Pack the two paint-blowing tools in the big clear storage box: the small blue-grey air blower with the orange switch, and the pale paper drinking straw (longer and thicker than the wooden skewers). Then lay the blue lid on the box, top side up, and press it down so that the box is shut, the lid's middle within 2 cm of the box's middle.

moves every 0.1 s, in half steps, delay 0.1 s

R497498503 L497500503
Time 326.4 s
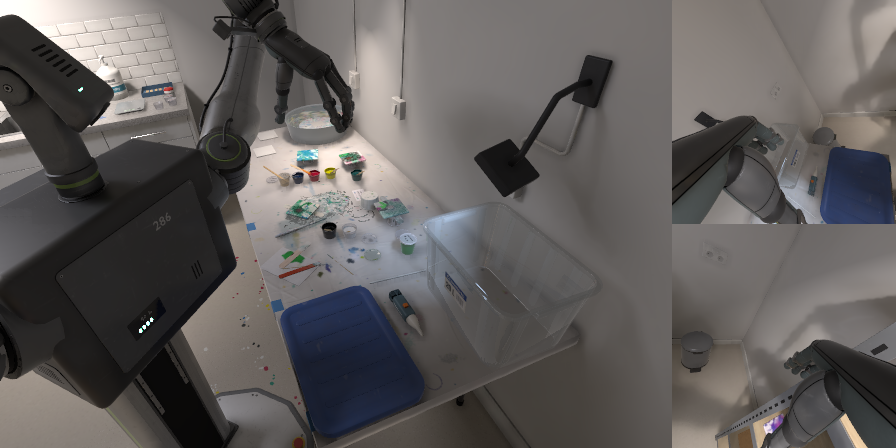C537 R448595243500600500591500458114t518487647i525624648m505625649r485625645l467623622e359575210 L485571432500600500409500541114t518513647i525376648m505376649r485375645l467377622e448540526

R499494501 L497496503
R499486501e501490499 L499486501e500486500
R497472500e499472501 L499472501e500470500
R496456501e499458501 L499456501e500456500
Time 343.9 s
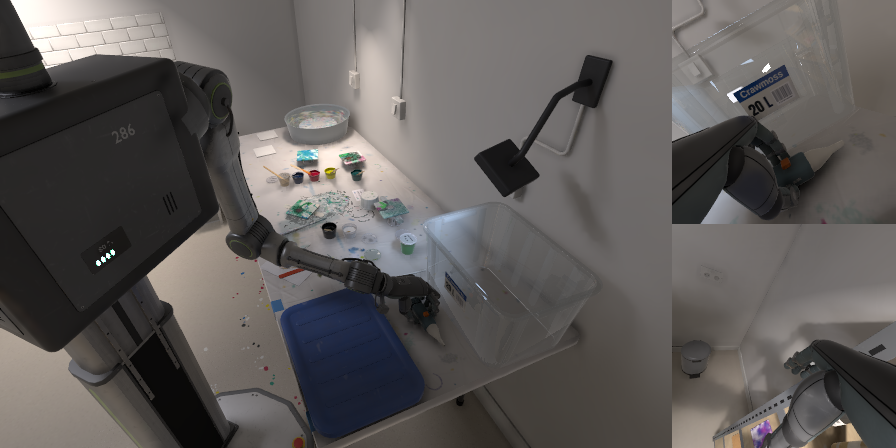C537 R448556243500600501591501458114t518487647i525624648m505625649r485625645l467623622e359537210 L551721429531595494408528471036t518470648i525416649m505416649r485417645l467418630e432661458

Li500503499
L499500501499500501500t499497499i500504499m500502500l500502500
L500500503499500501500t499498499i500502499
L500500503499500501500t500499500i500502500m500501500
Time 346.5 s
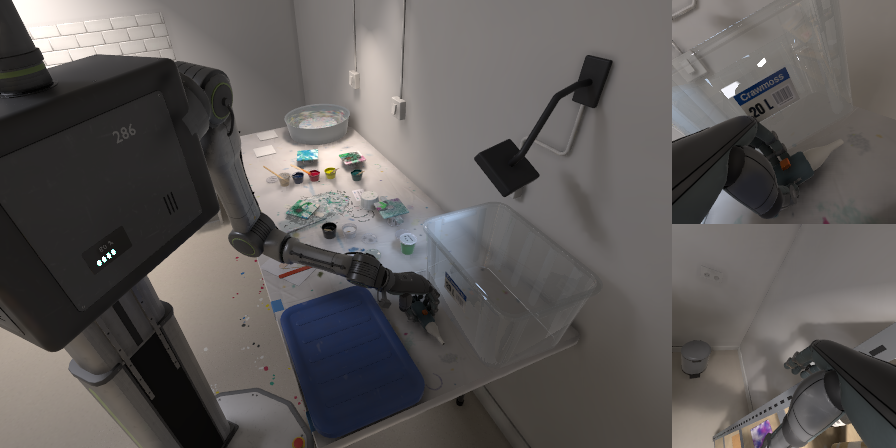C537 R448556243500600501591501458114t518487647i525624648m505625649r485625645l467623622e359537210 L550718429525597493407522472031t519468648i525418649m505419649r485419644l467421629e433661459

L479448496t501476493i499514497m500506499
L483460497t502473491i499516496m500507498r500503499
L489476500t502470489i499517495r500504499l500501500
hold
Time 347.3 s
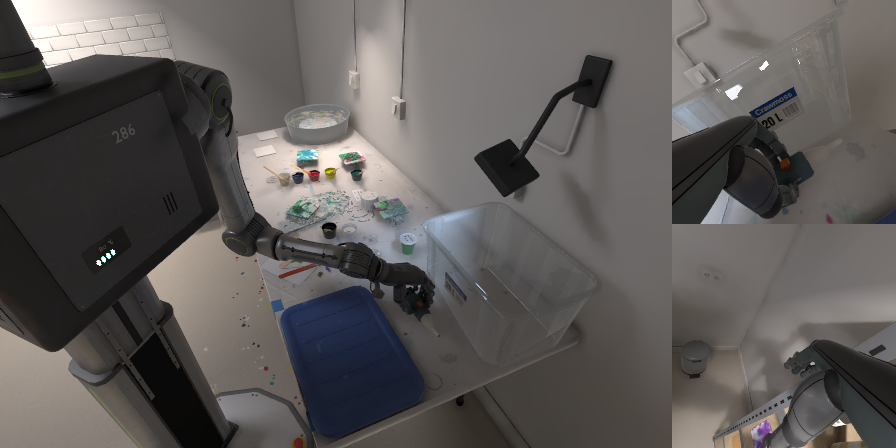C537 R448556243500600501591501458114t518487647i525624648m505625649r485625645l467623622e359537210 L546708428525597493407522472031t519467648i525418649m504419649r485420644l466421630e429661460

L499478490499500496500
L496456479499500493500
L494428463497500489500
L496406453494500486500
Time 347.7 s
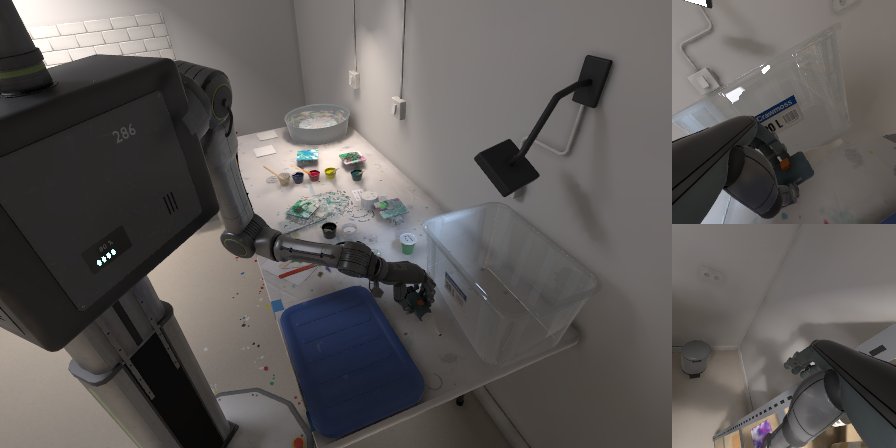C537 R448556243500600500591501458114t518487647i525624648m505625649r485625645l467623622e359537210 L546704425528596492407524472031t519467648i525418649m504419649r485420644l467422630e428661459

L501392448493500484500
L510390448493500484500
L520390449493502484500
L528390452494502483500
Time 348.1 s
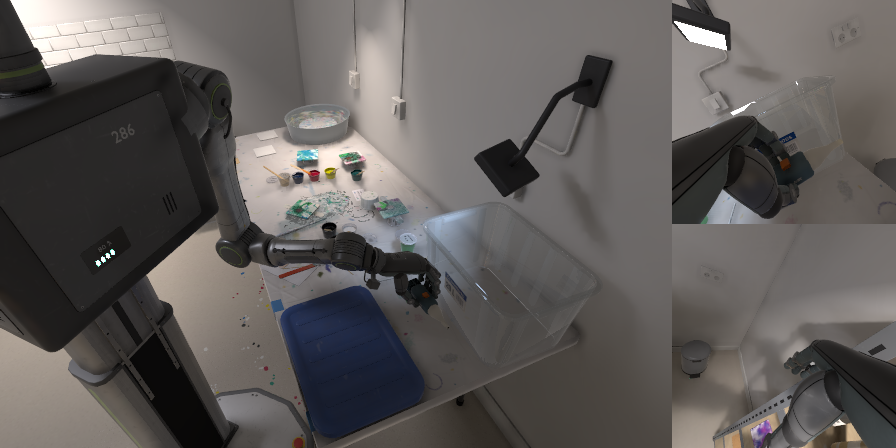C537 R448556243500600501591501458114t518487647i525624648m505625649r485625645l467623622e359537210 L547685415537592489410532470031t519467648i525418649m504419649r485420644l467422630e427662451

L537390455494502483500
L544394459493502484500
L555398462493502484500
L568406466491502483500
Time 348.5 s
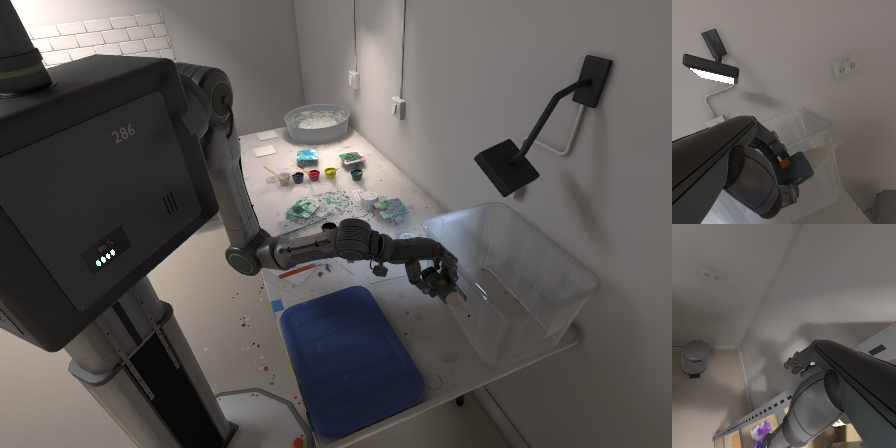C537 R448556243500600500591501458114t518487647i525624648m505625649r485625645l467623622e359537210 L555665406546588485413540470031t519467648i525418649m504419649r485420644l467422630e435663444

L585426471490504484500
L600448478491506486500t501470489i499517495m501507497l499501500
L610478494491506489500
L615504512490508493500
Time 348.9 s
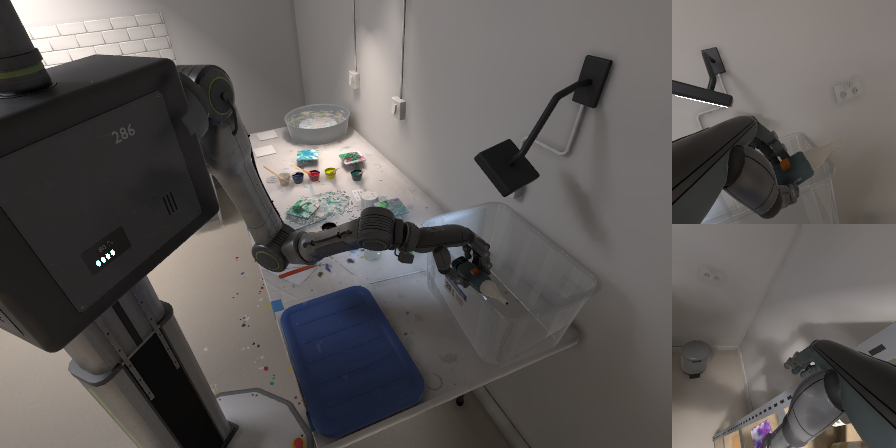C537 R448556243500600500591500458114t518487647i525624648m505625649r485625645l467623622e359536210 L571653401553582479416546470031t519467648i525418649m505419648r485420644l467422630e452661444

L606530541489510497500
L594546565490512501500l500499500
L574560585493514507500
L558568592496516513500
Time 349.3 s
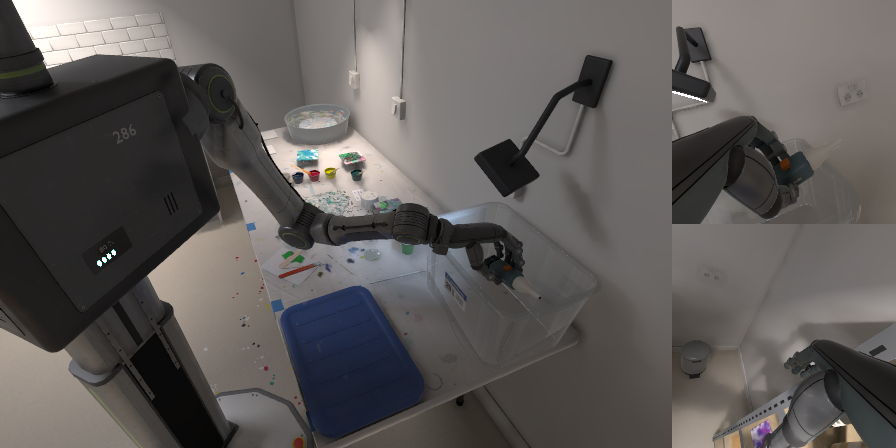C537 R448556243500600500591500458114t518487647i525624648m505625649r485625645l467623622e358536211 L590658407552581471415545473030t519467647i525418649m505419648r485420644l466421630e469655458

L544580589500518520500t500470490l501501500
L538590580506520525500
L531598562507522530500
L526600545510522532500
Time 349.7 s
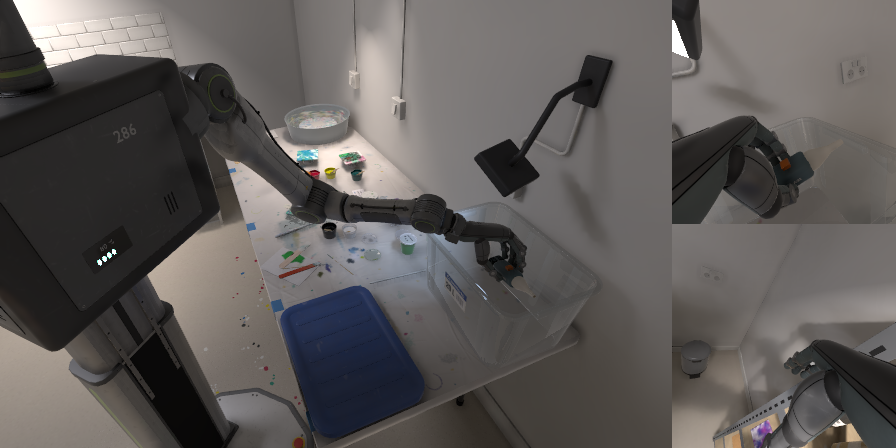C537 R448556244500600500591501458114t518487647i525624648m505625649r485625645l467623622e358536211 L598673421537587467407534485031t518468648i525419649m505419648r485420644l467421630e477646474

L518598527513520535500
L511592514514518537500
L507584504514518537500
L504578499516518535500
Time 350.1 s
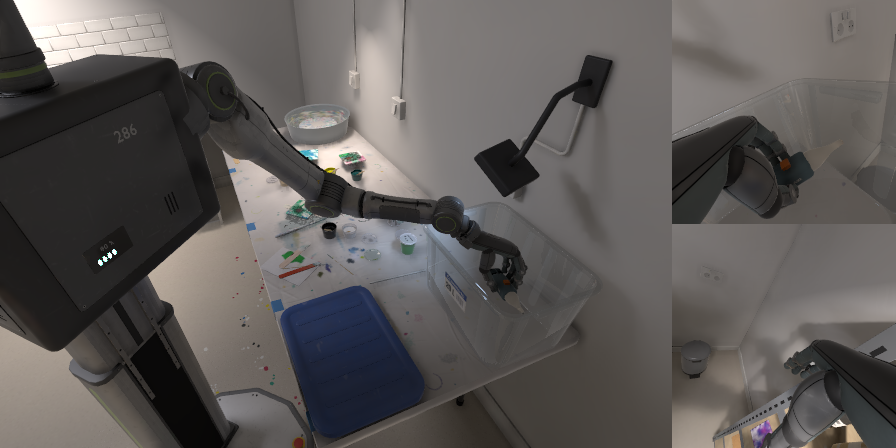C537 R449556243500600500591501458114t518487647i525624648m505625649r485625645l467623622e358536210 L601692426513595470401513499031t518468648i525419649m505419648r485420644l467421630e486641473

L508574494517518534500
L510572490518518532500
L513564487516516527500
L511554483513514521500
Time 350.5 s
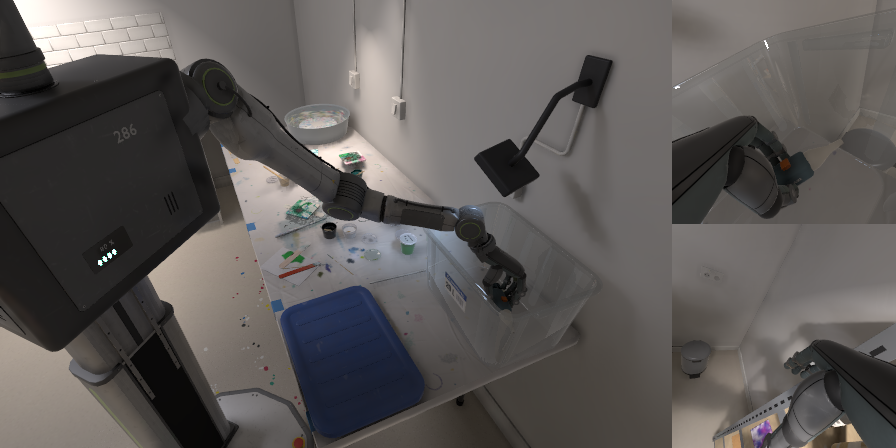C537 R448556243500600500591501458114t518487647i525624648m505625649r485625645l467623622e358536211 L602706425489597480401491510031t518468648i525419649m505419648r485420644l467421630e499637462

L508548480511512514500
L508542480511512511500
L503538480511510511500
L499532479510510510500t501475492i500513497m500506498r500502500l499501500
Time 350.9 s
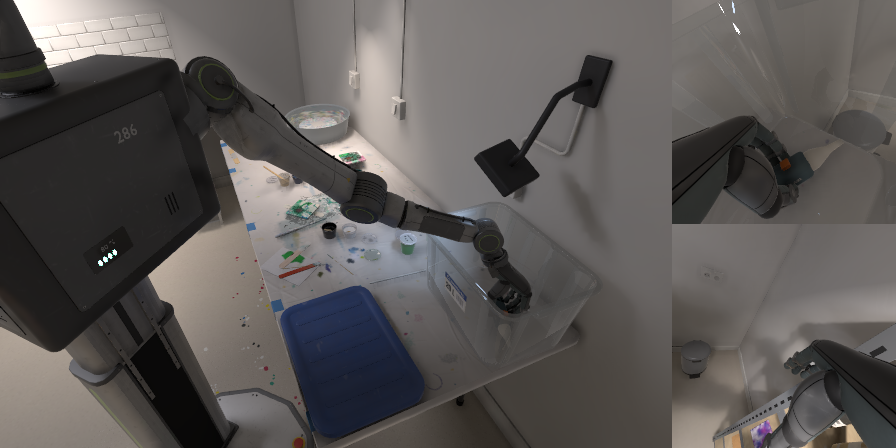C537 R448556243500600500591501458114t518487647i525624648m505625649r485625645l467623622e358536211 L603716422477597488404479517031t518468648i525419649m505419648r485420644l467421630e511630449

L496518484t500490498i500505499m500502500r500501500
L496506493504504501500t500501500i500499500m500499500r500500499l500499500
Lr500499500
Lm500499500l501498500
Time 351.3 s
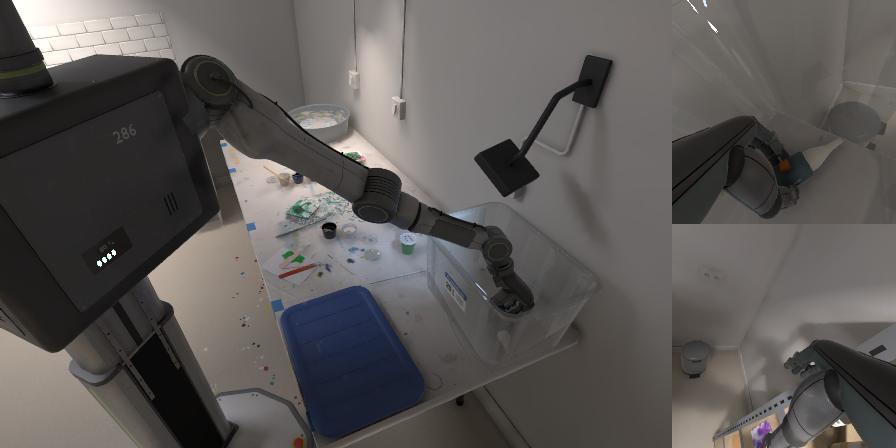C537 R448556243500600500591501458114t518487647i525624648m505625649r485625645l467623622e358536211 L603719419473596492405475520033t518470648i525418649m505419648r485420644l467421630e518623440

Lt500500499i500499500m500499500r500498500l500498500
Lt500502500i500497500m500497500r500497500l500497500
Lt500507500i500493500m500493500r500493500l500492500
Lt500510500i500492500m500492500r500492500l500489500
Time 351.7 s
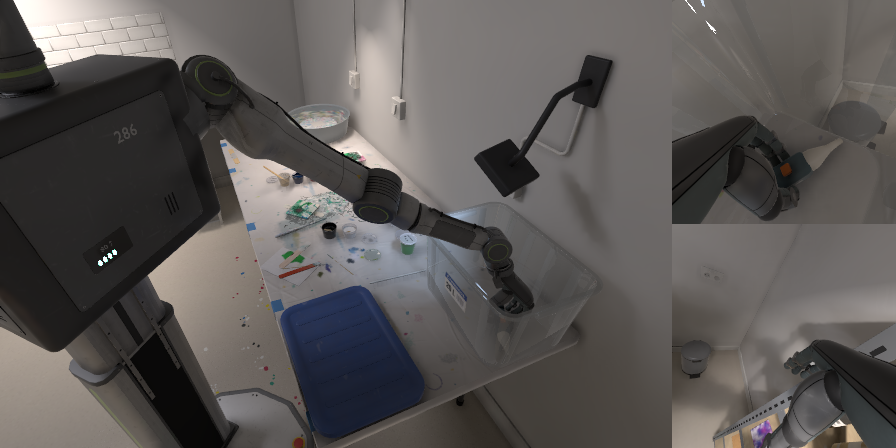C537 R448556243500600500591501458114t518487647i525624648m505625649r485625645l467623622e358536211 L603720419473596493405475520038t518472648i525415649m505416648r485417644l467418630e518623440

Lt500507500i500496500m500494501l500491500
L496496501t500503500m500498501
Li500501500
Lt500499500
hold
Lm500498500
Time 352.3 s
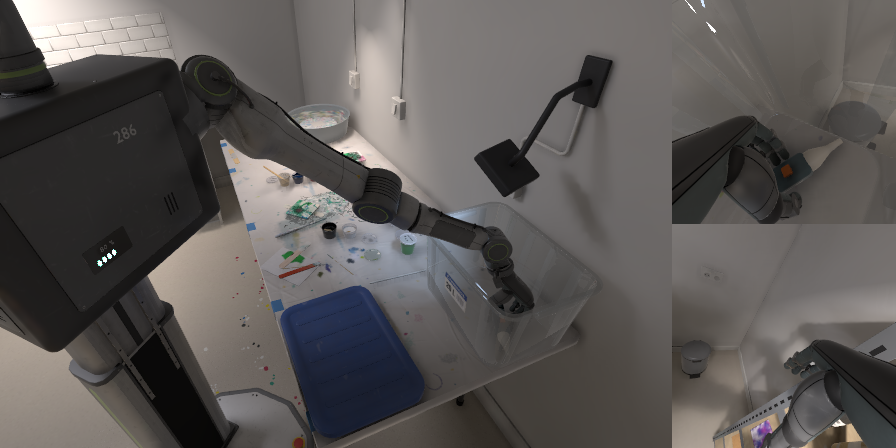C537 R448556243500600501591501458114t518487647i525624648m505625649r485625645l467623622e358536211 L603719419473596493405475520050t518478648i525410649m505410649r485410644l467408630e518623440

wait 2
Lm500498501
L497496500
L500482494493500496500m500498501
L504464487487500490500
L504448484483500486500m500501500
L501436482479502482500
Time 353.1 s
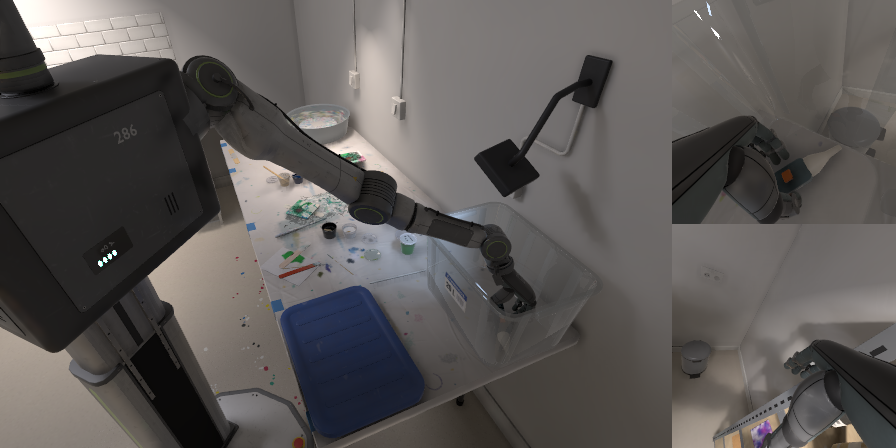C537 R449556243500600501591501458114t518487647i525624648m505625649r485625645l467623622e358536211 L605716418477597488404480521051t518478648i525410649m505409649r485410644l467408630e516626443

L497432480477502480500
L491424480474504477500
L487414479473504473500
L483408480472504469500
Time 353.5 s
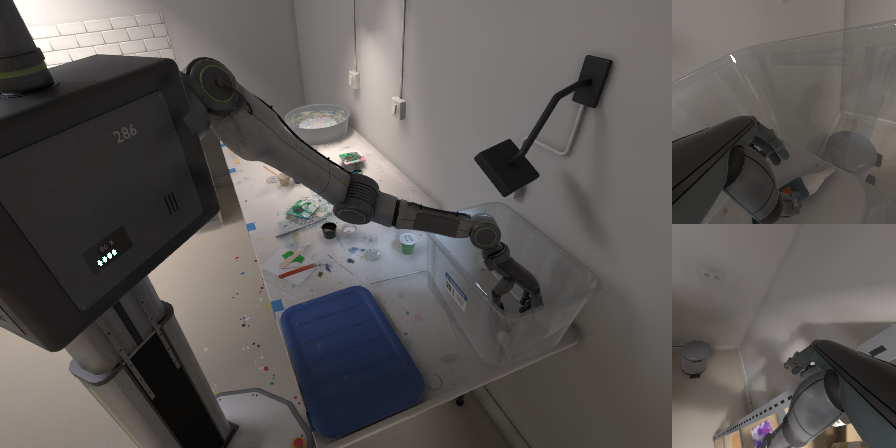C537 R448556243500600501591501458114t518487647i525624648m505625649r485625645l467623622e358536211 L605703413489596476403496524050t518478648i525410649m505410649r485410644l467408630e506633453

L482404482472502466500
L480402483472502466500
L480404480470502465500
L477406477472502463500
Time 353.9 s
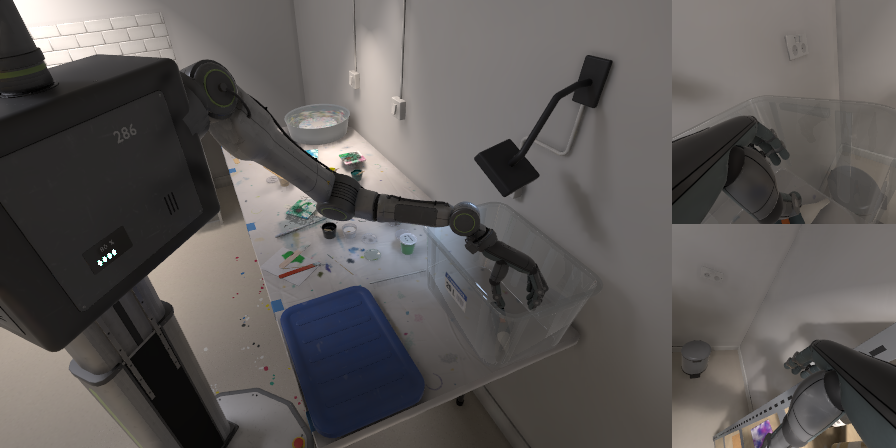C537 R448556243500600501591501458114t518487647i525624648m505625649r485625645l467623622e358536211 L603686409509591460405520525050t518478648i525410649m505410649r485410644l467408630e495639465

L474406475473502462500
L469404469473502462500
L460402463473504462500
L443406461476508462500
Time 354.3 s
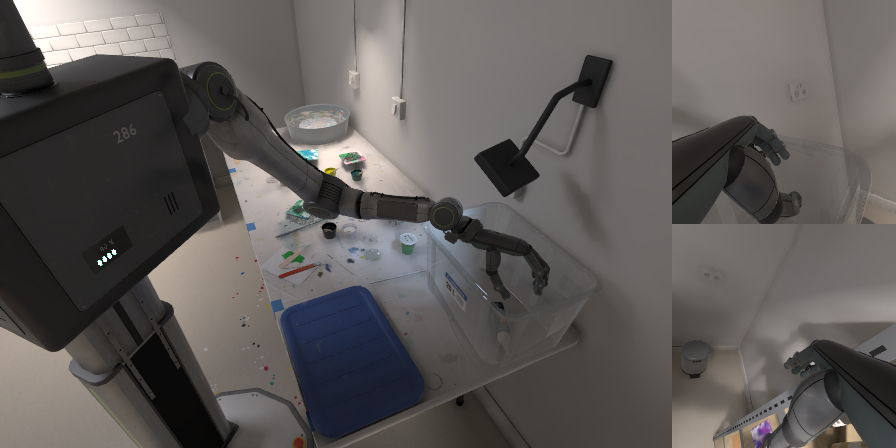C537 R448556243500600501591501458114t518487647i525624648m505625649r485625645l467623622e358536211 L599669403528579446413545521050t518478648i525410649m505410649r485410644l467408630e485642473

L422414462480512463500
L404432475489514469500
L391454490497516475500
L398478506503516483500
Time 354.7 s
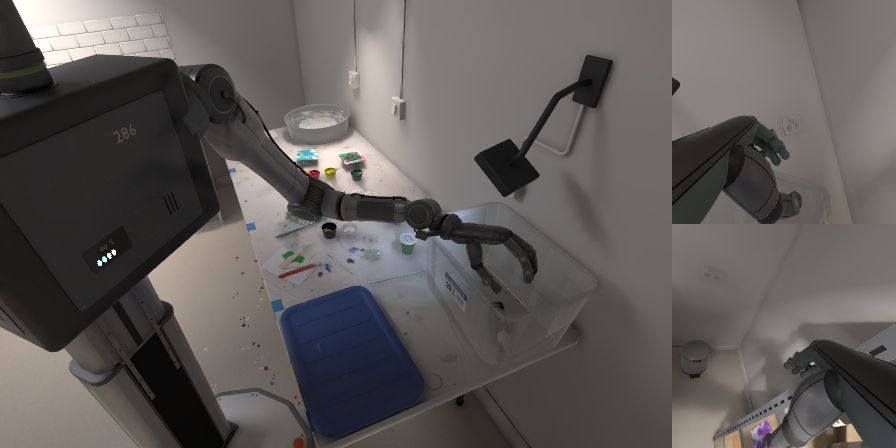C537 R448556243500600501591501458114t518487647i525624648m505625649r485625645l467623622e358536210 L585654397540567437426564521050t518478648i525410649m505410649r485410644l467408630e474646477

L419494513506516489500
L449500511
L476502507
hold
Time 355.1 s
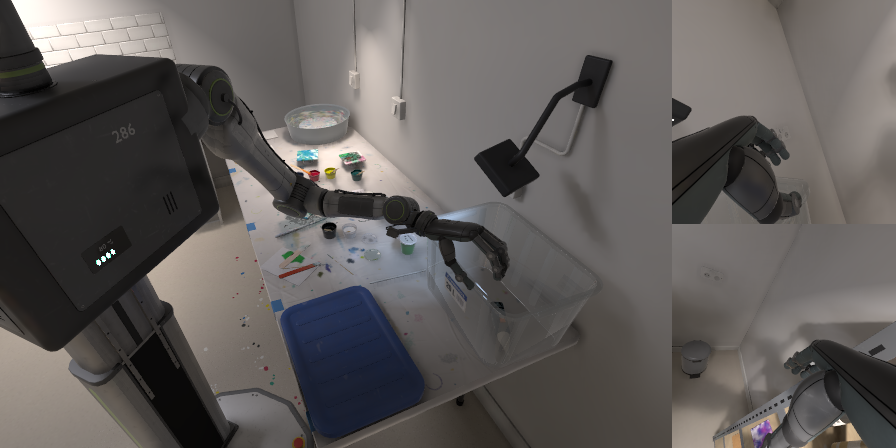C537 R448556243500600501591501458114t518487647i525624648m505625649r485625645l467623622e358536210 L572653398539566436433568529050t518478648i525410649m505410649r485410644l467408630e463647483

hold
hold
hold
hold
hold
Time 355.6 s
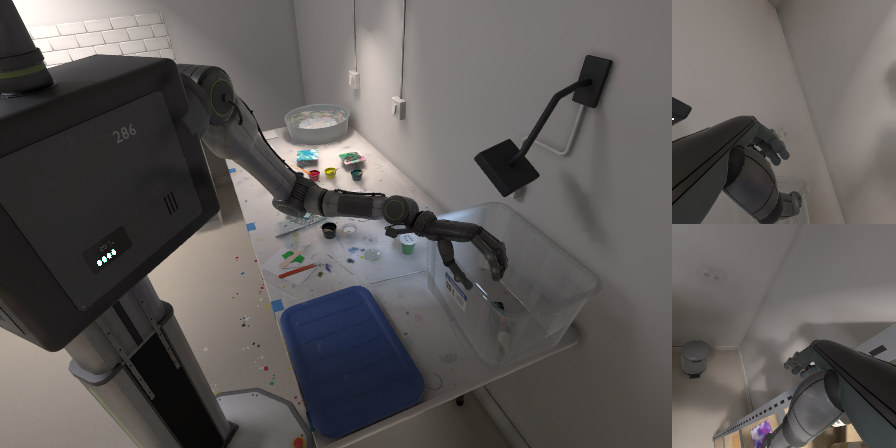C537 R448556243500600500591501458114t518487647i525624648m505625649r485625645l467623622e358536210 L572653398539566435433568529050t518478648i525410649m505410649r485410644l467408630e462647484

Lt500504501i499494501m500507497r500502500
L499498501t500515502i497483502m501525482r501518492l501508499
Lt500525501i495474500m501533463r502535472l506533487
Lt500528498i494477498m502528448r503537450l508546461
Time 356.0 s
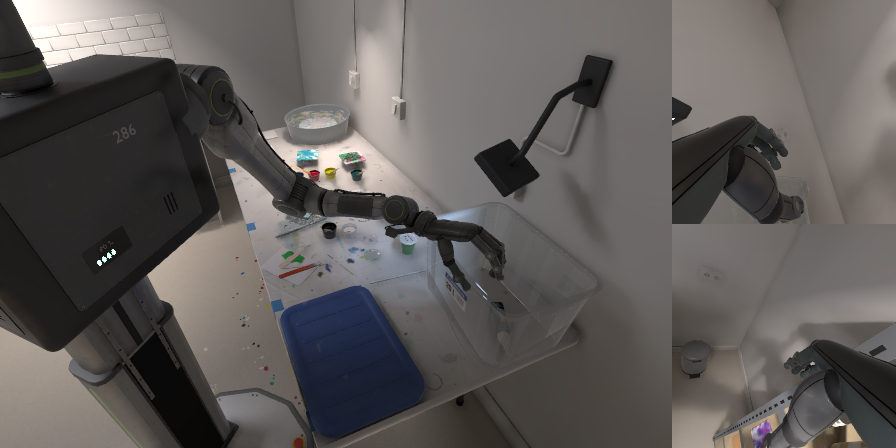C537 R448556243500600501591501458114t518487647i525624648m505625649r485625645l467623622e358536210 L572653398539566435433568529057t518488649i523398651m506428638r486422639l468414629e462647484

Lt500520497i496483497m501514464r501522448l505534450
Lm501504483r501507470l501511459
Lm501501493r501501490l500500480
Lm500499495r500500497
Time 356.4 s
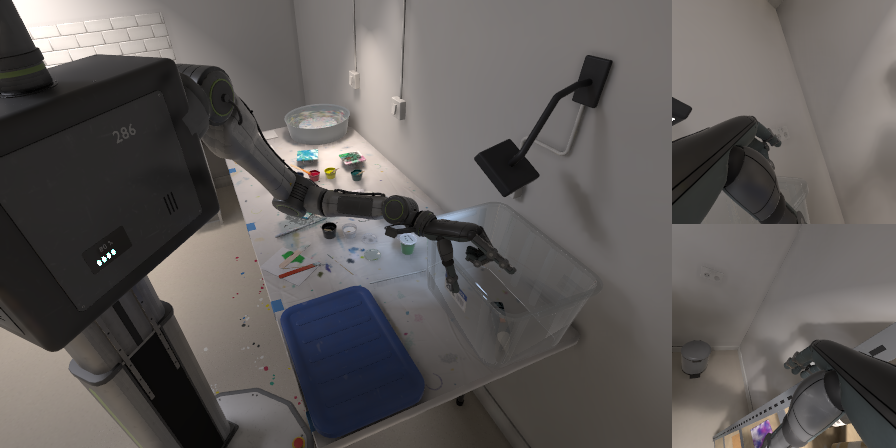C537 R448556243500600501591501458114t518487647i525624648m505625649r485625645l467623622e358536210 L571653398539566435433568529082t518513647i518376648m507449593r488453584l474455576e462647484

Lm500499496r500500497l501500498
L496500507503502500500t500493501i499502500r500499495l501499498
L485508521507506501500t500490501i499505501
L470520541513512501500t500488501i500508501
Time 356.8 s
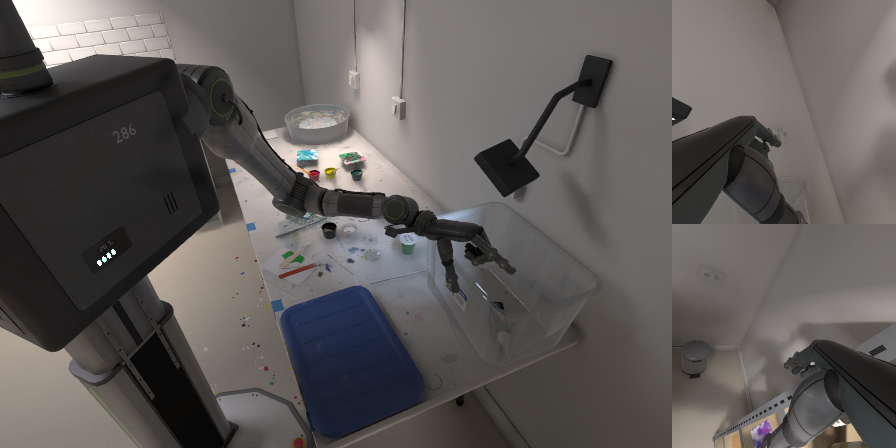C537 R448556243500600501591501458114t518487647i525624648m505625649r485625645l467623622e358536210 L571653399538566436433568530078t518509648i518378648m507448589r488452580l475454571e462647484

L452532562520518503500t500489500i500509501
L438540579525522503500t500489500i500510500
L431544586528524503500t500490500i500510500
L427546588528524503500t500491496i500510500
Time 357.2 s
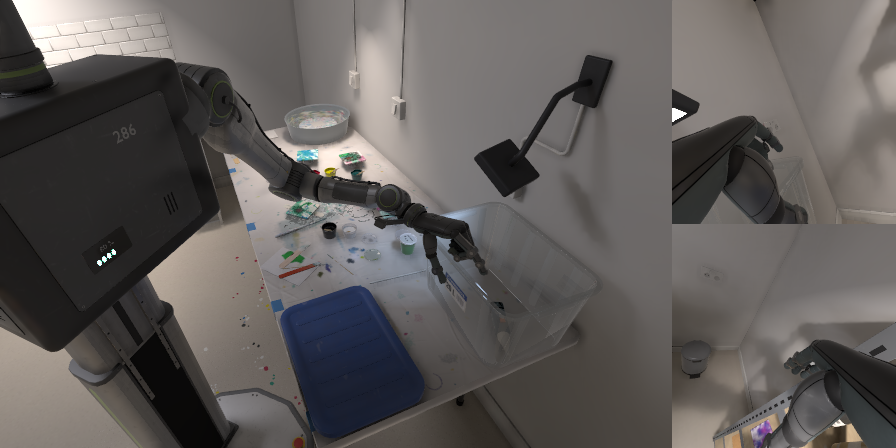C537 R448556243500600501591501458114t518487647i525624648m505625649r485625645l467623622e358536210 L562660410531575441436562546057t518494648i518390649m507448588r488452579l475453571e459641495

L424546588528524503500t500490490i500510496
L424546588530524504500t501490484i500511490
L425548587530522504500i501510485
L427552585530522504500t501494490i502509485
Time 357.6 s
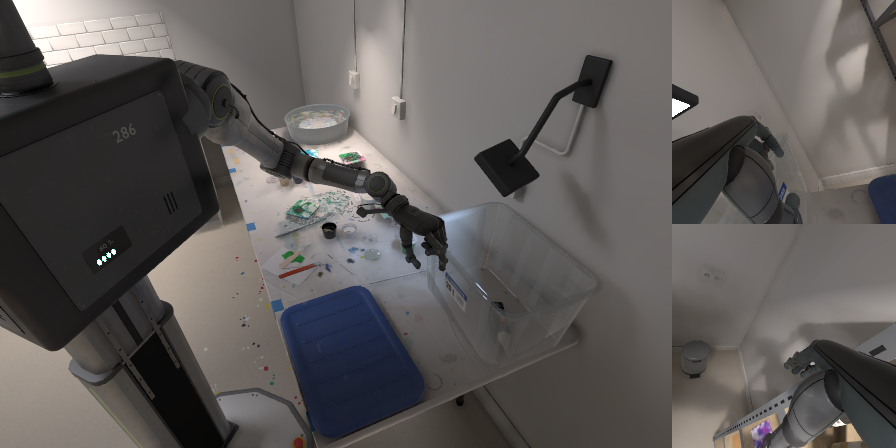C537 R448556243500600501591501458114t518487647i525624648m505625649r485625645l467623622e358536210 L548669426522585452443551565036t519481635i518405642m507448588r488452579l475453571e452631510

L430558585528520503500t501493495i502509491
L435564585528520503500t501490497i501509496
L447572585530520504500t501490499i501510499
L455578585530520504500t501494500i501505500
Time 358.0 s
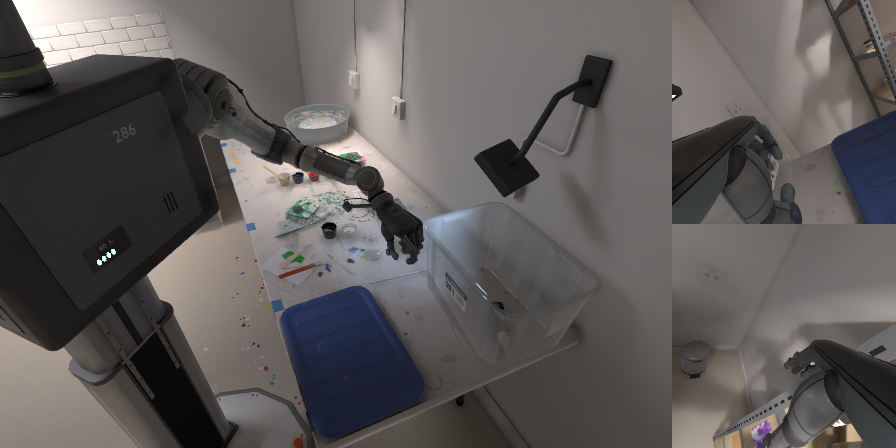C537 R448556244500600501591501458114t518487647i525624648m505625649r485625645l467623622e359537210 L536680442515593466452537579021t520471628i520417630m507448588r488452579l475453571e446623519

L466584585528520506500t500497500i500504500
L476588584527520507500t500501500i500502500
L490592581525522508500t500500499
L503594576525522508500t500501500
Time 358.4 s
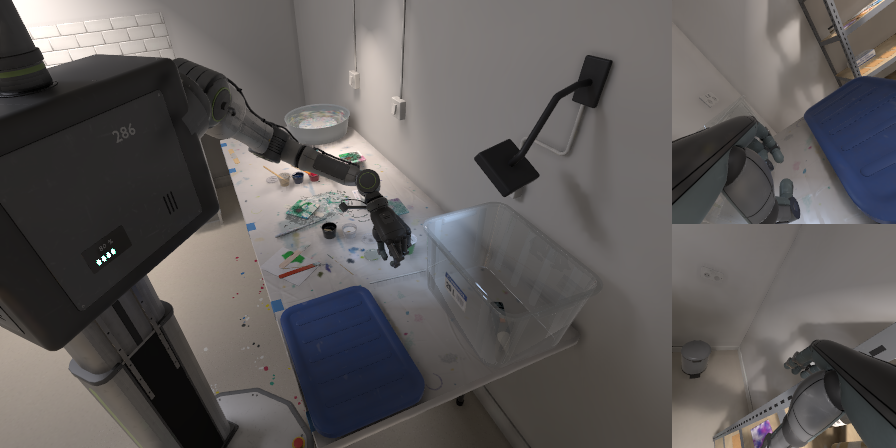C537 R448556243500600500591501458114t518487647i525624648m505625649r485625645l467623622e359537210 L530696458509598481462521590014t520468628i521422630m507448588r488452579l475453571e444622520

L520590571525520508500t500498499i501504499m500500499r500500499l500500499
L534582562525518508500t500499500i500501500m500500501l500501500
L537564548520514508500t500498499i500502499m501500500l500501500
L530544532516510507500t500499500i499499500m500500501l500500501
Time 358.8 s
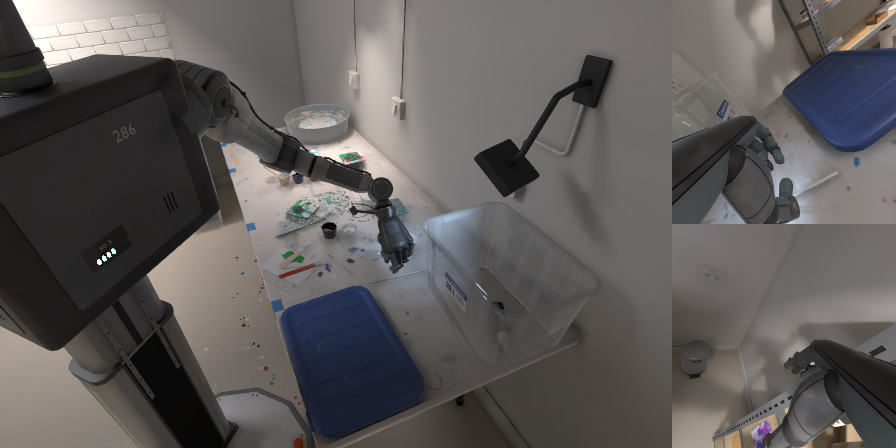C537 R448556244500600500591501458114t518487647i525624648m505625649r485625645l467623622e359537210 L534713471502600495473506596012t520466628i521424629m507448588r488452578l475454570e452628514

L517522517i500499500
hold
L500500503r500500501
hold
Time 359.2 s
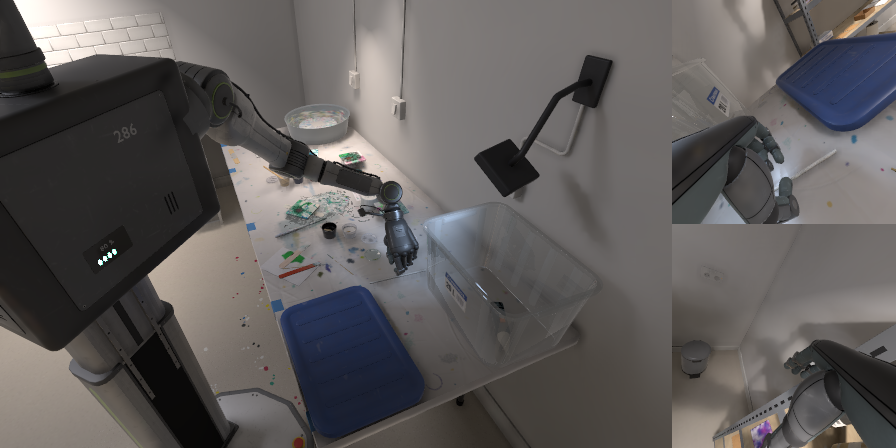C537 R448556244500600500591501458114t518487647i525624648m505625649r485625645l467623622e359536210 L537717475499600499476500597012t520465628i521423629m507448589r488452578l474454571e459630509

hold
hold
L499502499
L500520494501502499500
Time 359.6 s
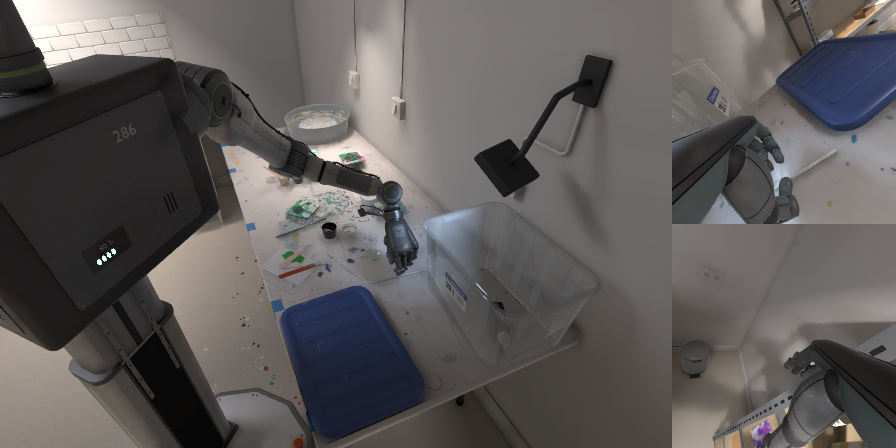C537 R448556243500600500591501458114t518487647i525624648m505625649r485625645l467623622e358537210 L537717475499600500476500597012t520465628i521423629m507448589r488452579l474454571e459630509

L500538492
L500550492500502500500
L500548494
L499538499
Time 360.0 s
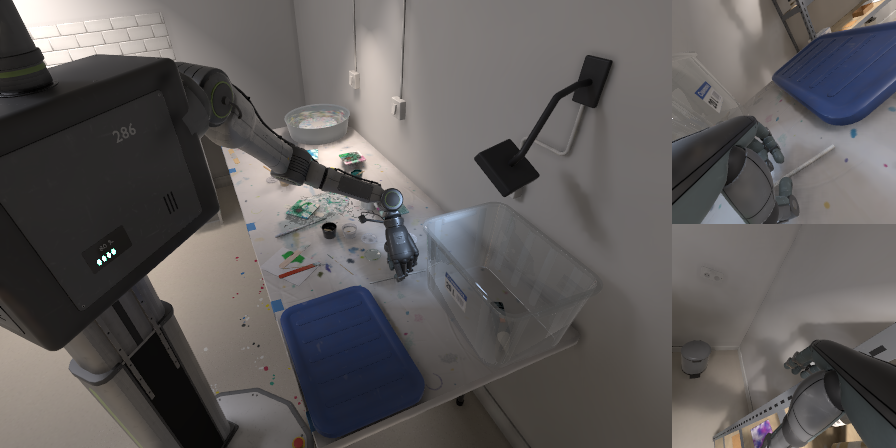C537 R448556243500600500591501458114t518487647i525624648m505625649r485625645l467623622e359537210 L537724473500600500477500597012t520465628i521423629m507448589r488452579l474454571e460634505

L500526500
L499514501
L497506503
Lt500500501
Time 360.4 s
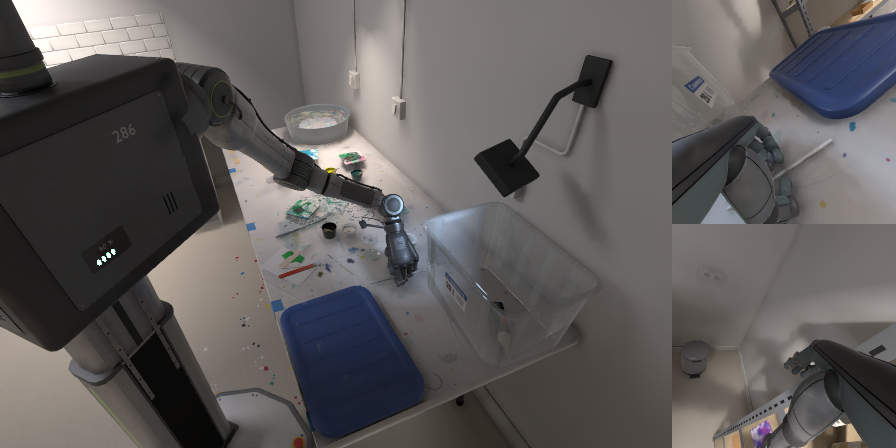C537 R448556243500600500591501458114t518487647i525624648m505625649r485625645l467623622e359536210 L537728473500600500477500597011t520465627i521424628m507448589r488452579l474454571e462636501

Li499499502
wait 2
L497504503
L497502503t501499501i500500502
Lt500495500i500504501
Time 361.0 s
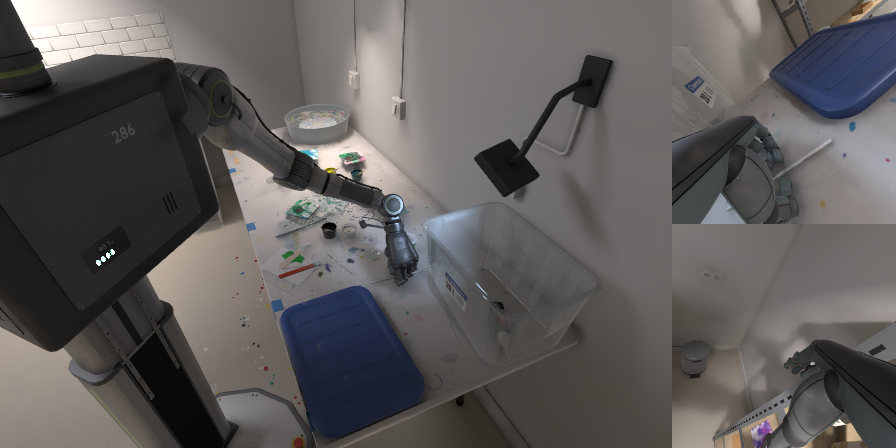C537 R448556243500600501591501458114t518487647i525624648m505625649r485625645l467623622e359537210 L537728473500600500477500597011t520465628i521424629m507448589r488452579l474454571e462636501

L497502503
Li500504501
Li500504501
Li500504501
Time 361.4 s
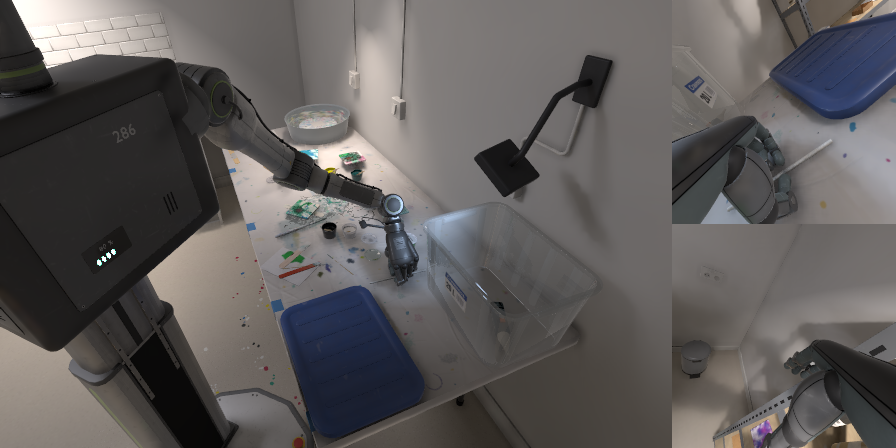C537 R448556243500600501591501458114t518487647i525624648m505625649r485625645l467623622e359537210 L537728473500600500477500597004t520461628i521428629m507448589r488452579l474454571e462636501

Lt500499501i500504501
Lt500497501i500504501
Lt500496500i500504501
Lt500496500i500504501
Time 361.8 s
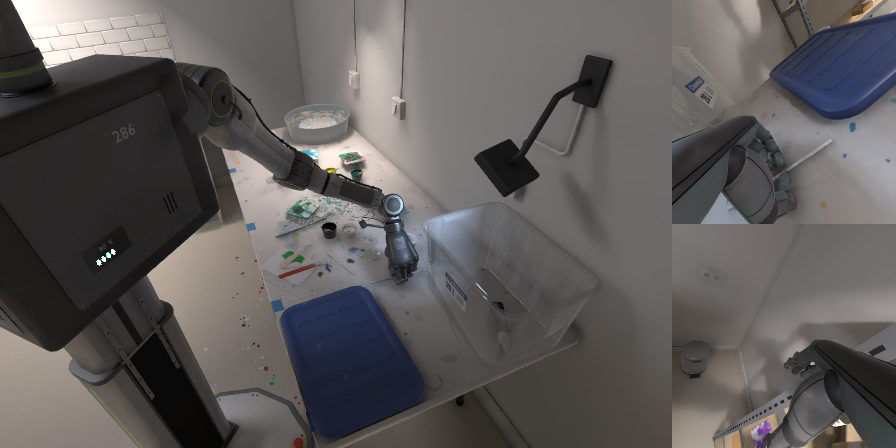C537 R448556243500600500591501458114t518487647i525624648m505625649r485625645l467623622e359537210 L537728473500600500477500597000t520459628i522433629m507449589r488452579l474454571e462636501

Lt500496500i500504501
Lt500496500i500504501
Lt500496500
Lt500500499i500501499r500500499
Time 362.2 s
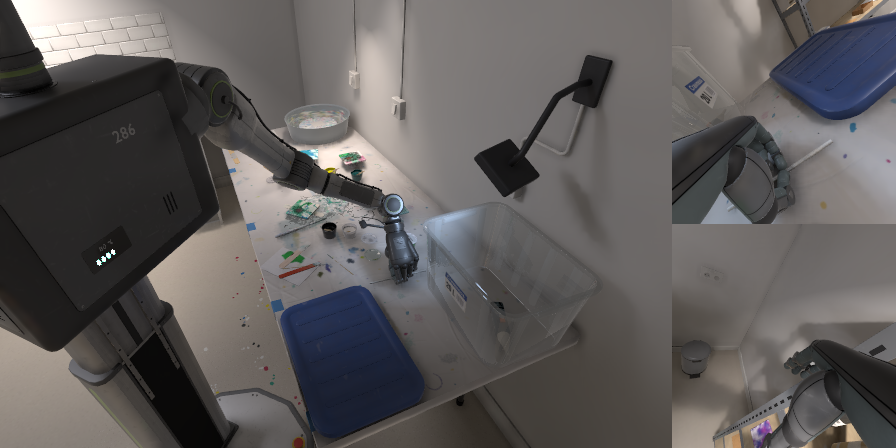C537 R448556243500600501591501458114t518487647i525624648m505625649r485625645l467623622e359537210 L537728473500600500477500597000t520454629i522436630m507449588r488452579l474454571e462636501

Lt501498498i501503498m500500497r500500497l501500497
Lm500500496r500500496
L497500503t501497498l501499497
L497494503m500500496r500500497l501499497
